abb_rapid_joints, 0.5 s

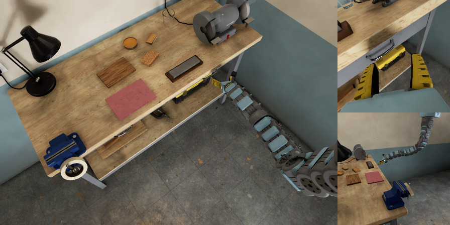R joints 29 4 20 18 9 -12 -145, 468 -588 105, 41 -73 -55, -87 -49 0, 80. Torso joints 331. Base. Camera 486 277 1222, 17 -43 -88, -94 -33 -2
MoveAbsJ [29.5,4.1,19.8,18.1,9.5,-12.3,-144.9], vmax, fine, tool0;
g_MoveTo 80.1;
Set_torso [331.0];
Set_base [0.0,0.0,0.0];

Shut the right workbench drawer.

Stop;
